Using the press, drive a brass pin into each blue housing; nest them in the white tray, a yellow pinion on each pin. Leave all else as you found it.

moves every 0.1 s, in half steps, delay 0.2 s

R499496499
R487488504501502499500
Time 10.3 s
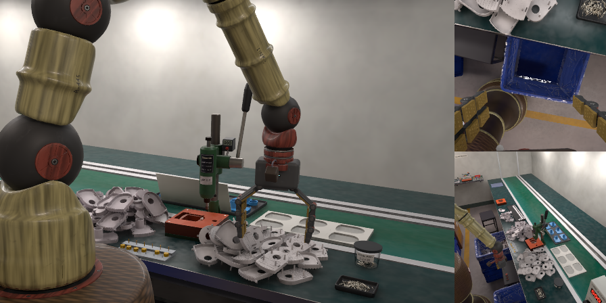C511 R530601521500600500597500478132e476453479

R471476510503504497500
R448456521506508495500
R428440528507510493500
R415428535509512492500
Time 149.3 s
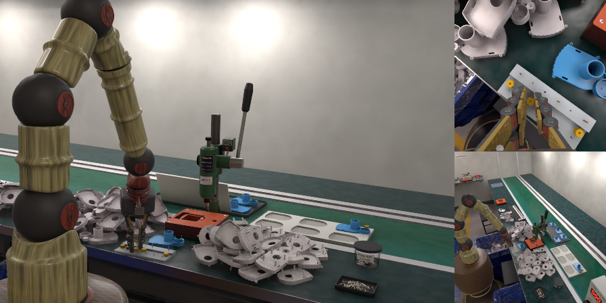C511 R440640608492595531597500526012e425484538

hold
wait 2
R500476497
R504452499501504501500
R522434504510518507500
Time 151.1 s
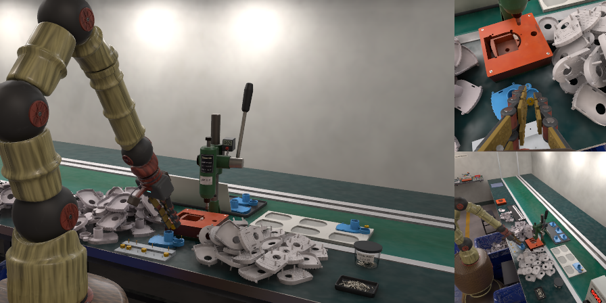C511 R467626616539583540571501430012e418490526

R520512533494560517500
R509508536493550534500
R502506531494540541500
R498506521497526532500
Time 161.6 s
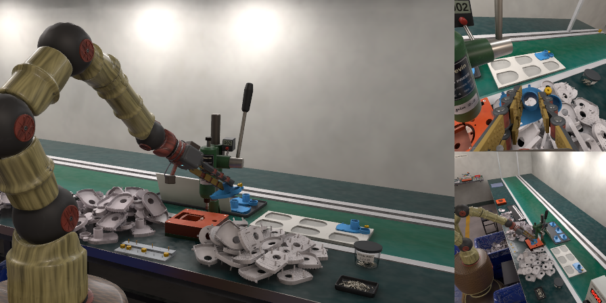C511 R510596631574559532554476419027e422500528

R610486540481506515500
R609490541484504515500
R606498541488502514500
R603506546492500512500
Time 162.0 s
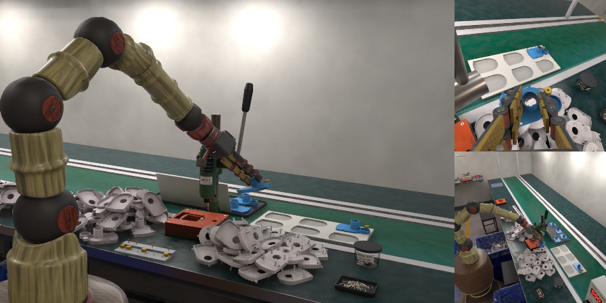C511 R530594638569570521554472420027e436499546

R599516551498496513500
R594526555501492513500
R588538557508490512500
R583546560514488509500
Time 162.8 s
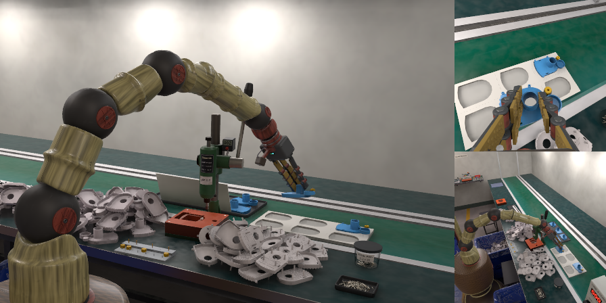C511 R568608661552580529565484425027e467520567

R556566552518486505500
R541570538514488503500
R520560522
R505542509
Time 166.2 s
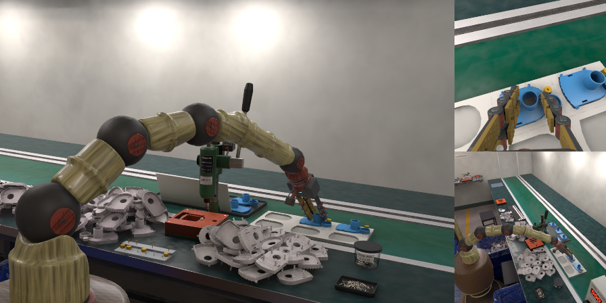C511 R584636676543577548574500433038e483547575

hold
hold
R496494501
R494494500
R494494500
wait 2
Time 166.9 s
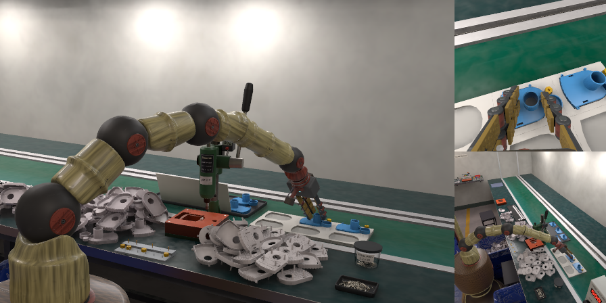C511 R584635677543577548574500433037e483546575

R492480491
R482460481500500500476
R469438469501504504500
R455432460502510509500
R438436451506522519500
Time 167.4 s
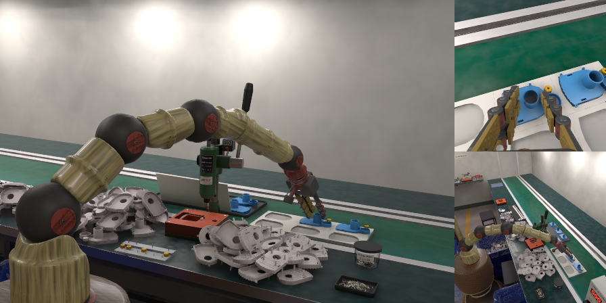C511 R582631675543577548574500433037e480539572

R423440446507530526500
R414442443509536530500
R413442441509538530500
R412442440509540530500
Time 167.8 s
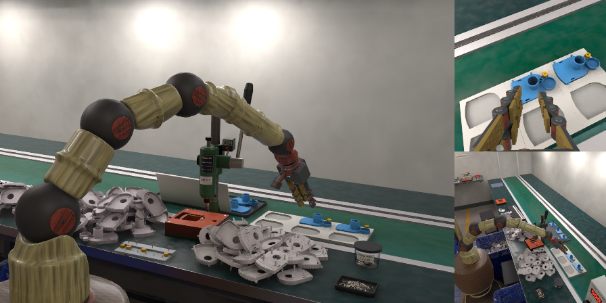C511 R569619665540580545562513422021e470521564

R412444440507540531500
R407448441507542531500
R407452441507544531500
R403458442506546533500
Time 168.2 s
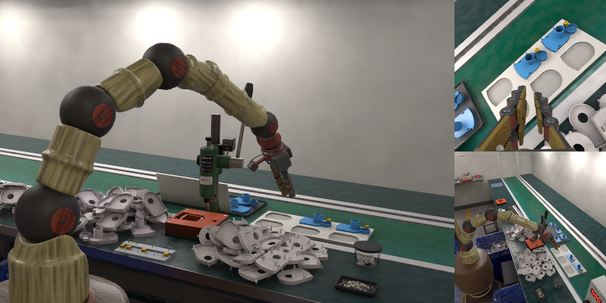C511 R549607651535585540530530410013e459505555

R402464441506548533500
R398472442504550534500
R396478444504554534500
R395484445503556533500
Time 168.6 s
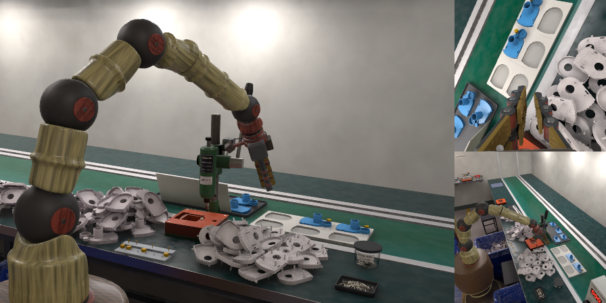C511 R530600640528590535492538408013e447495545

R393490446503556533500
R393498446500558533500
R393504449499560531500
R393514452496560531500
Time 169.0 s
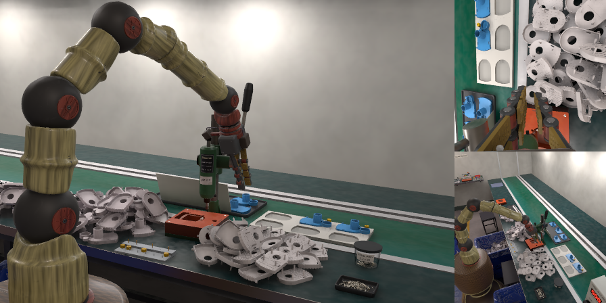C511 R511598631521593529455536418013e436488536

R393522455495560530500
R394534459492562527500
R395542463492560524500
R398552466489560521500
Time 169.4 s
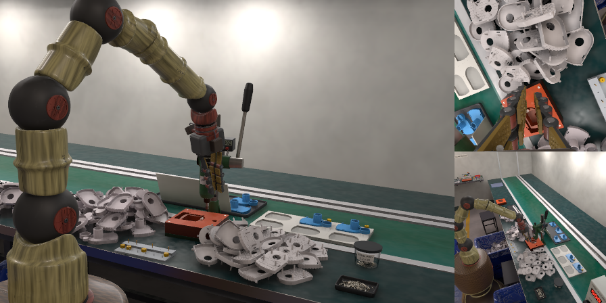C511 R490602621512597520420522445013e428485531

R404558469489558518500
R408566474488556517500
R415572478488552514500
R423570481488548511500
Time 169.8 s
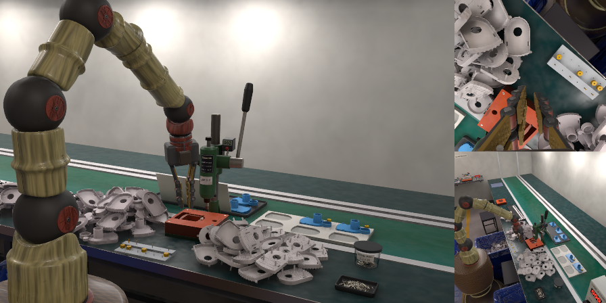C511 R470613615506599510402508481013e425486533

R433562483490542510500
R450544487493532507500
R466528490496520504500
R485512495499510501500
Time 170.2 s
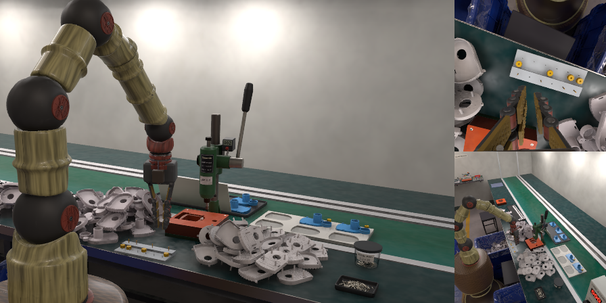C511 R454627613501600501401500513013e424489539

hold
hold
hold
hold
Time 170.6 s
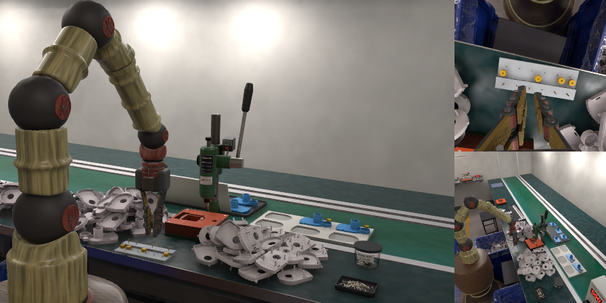C511 R451630612500600499402500520013e424490541

hold
R503498497
R504498496
hold
hold
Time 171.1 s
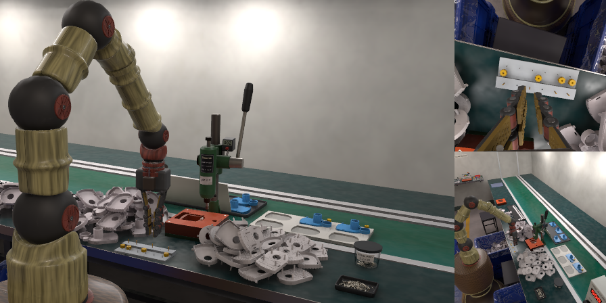C511 R452630612500600500402500520013e424490541

hold
R500510500
R500522500
R500528500
R500524500
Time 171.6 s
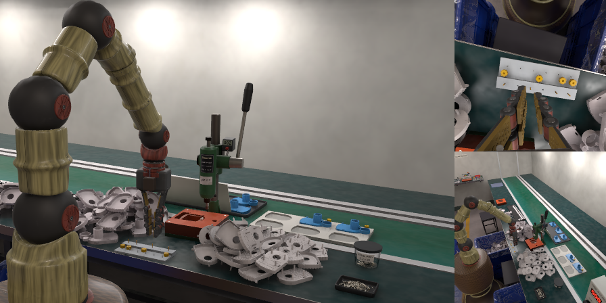C511 R452633612500600500402500520014e425491542

R500518497
R499514496
R500506497
hold
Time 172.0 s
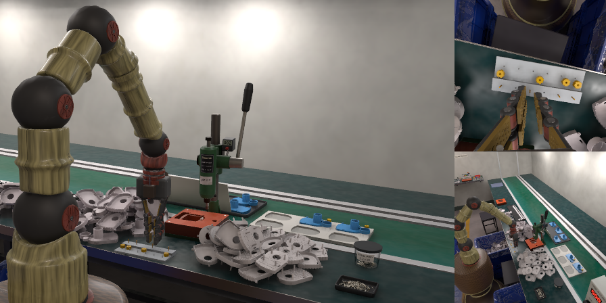C511 R452637612500600499402500520013e426493545

hold
R500496497500502500487
hold
hold
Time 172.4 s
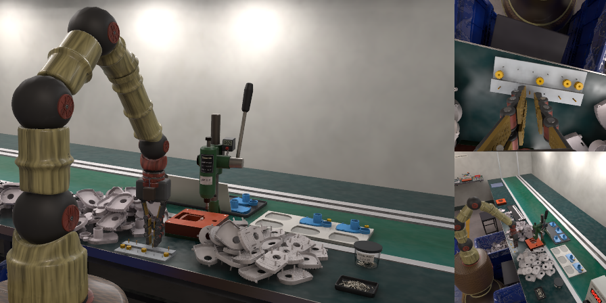C511 R452638612500600499402500520013e426493545

R501498499
hold
hold
hold
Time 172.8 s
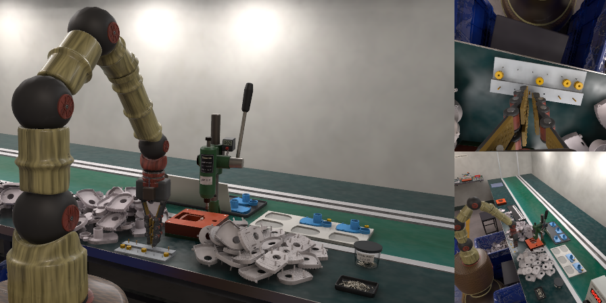C511 R452638612500600499402500520002e426493545

hold
hold
hold
hold
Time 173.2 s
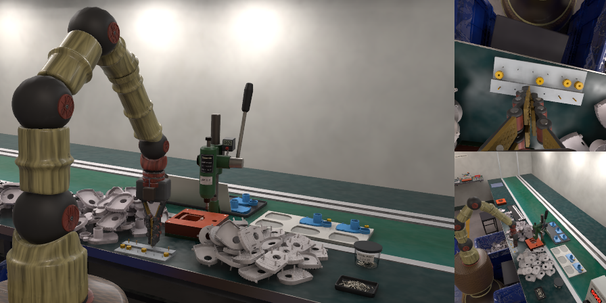C511 R452638612500600499402500520000e426493545

hold
R500484497
R506474500503500500500
R525472518512502495500
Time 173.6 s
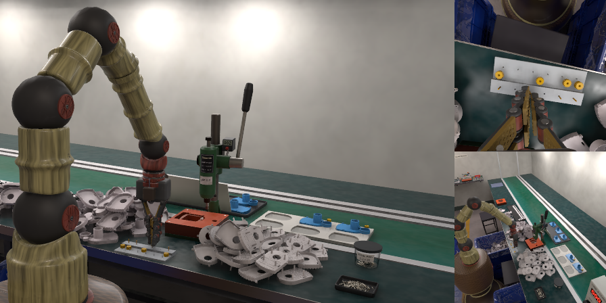C511 R452637612500600499402500520001e426493545

R548482534523506490500
R566494551532510487500
R571504554534510487500
R552520539526508490500
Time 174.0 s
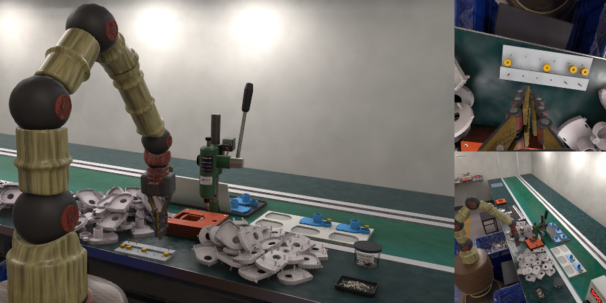C511 R460634619505599512403502524001e427492542

R526530517514504492500
R506530500
R499518493
R496510487
